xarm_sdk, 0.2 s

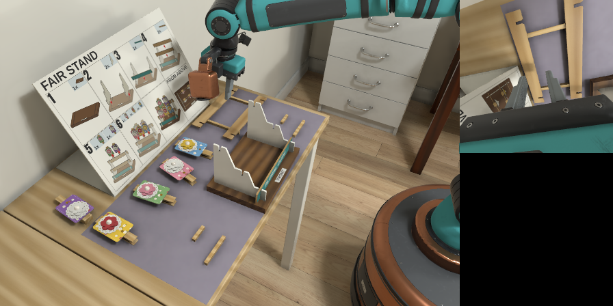R 744 355 70, 7 1 -100, -97 -21 -7, 35. Base. Camera 100 1033 720, 48 -54 -69, -74 -67 0
arm.set_servo_cartesian([743.7, 355.4, 69.9, -175.8, -0.6, -77.7])
arm.set_gripper_position(269)
base.move(0.0, 0.0, 0.0)

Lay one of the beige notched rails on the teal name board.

arm.set_servo_cartesian([763.8, 356.6, 52.6, -179.8, 0.0, -77.4])
base.move(0.0, -0.1, 0.0)
